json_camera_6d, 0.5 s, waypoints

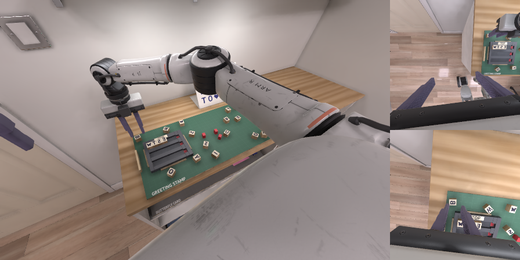R -252 8 565, 1 68 73, 90 -32 29, 36. L -377 52 217, 0 68 74, 82 -43 39, 128. Base. Camera 492, 0 -68 -74
{"right": {"position": [-0.252, 0.008, 0.565], "rotation": [-0.433, -0.660, 0.614, 0.901, -0.322, 0.290], "gripper": 0.036}, "left": {"position": [-0.377, 0.052, 0.217], "rotation": [-0.578, -0.602, 0.551, 0.816, -0.425, 0.391], "gripper": 0.128}, "base": [0.000, 0.000, 0.000]}

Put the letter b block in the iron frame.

{"right": {"position": [-0.262, 0.025, 0.587], "rotation": [-0.543, -0.619, 0.567, 0.840, -0.401, 0.366], "gripper": 0.036}, "left": {"position": [-0.377, 0.052, 0.217], "rotation": [-0.578, -0.602, 0.552, 0.816, -0.426, 0.390], "gripper": 0.128}, "base": [0.000, 0.000, 0.000]}
